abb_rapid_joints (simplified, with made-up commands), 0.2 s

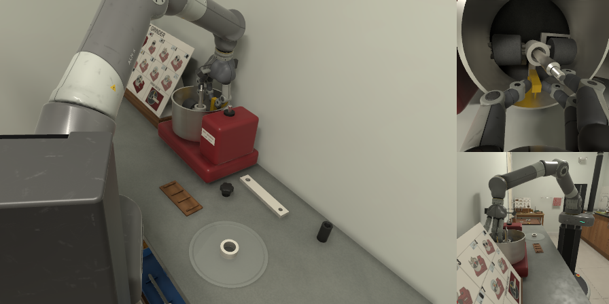R joints 17 50 -28 67 13 71 -94, 694 -359 185, 19 1 -98, 88 44 18, 17, tips 0 -15 176, 30 39 178, 0 25 178, -30 126 155. Torso joints 803. Base. Camera -336 -137 691, 79 -23 -57, -20 -97 12
MoveAbsJ [16.5,49.9,-28.1,67.4,12.6,71.5,-94.5], v10, fine, tool0;
g_MoveTo 16.9;
Set_thumb [0.0,-15.1,176.0];
Set_index [30.3,38.7,178.3];
Set_middle [0.0,25.1,178.4];
Set_ring [-30.3,126.4,155.4];
Set_torso [802.6];
Set_base [0.0,0.0,0.0];

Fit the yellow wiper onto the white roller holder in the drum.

g_MoveTo 16.6;
Set_thumb [0.0,-16.8,175.9];
Set_index [30.3,38.3,178.3];
Set_middle [0.0,27.1,176.1];
Set_ring [-30.3,126.5,155.6];
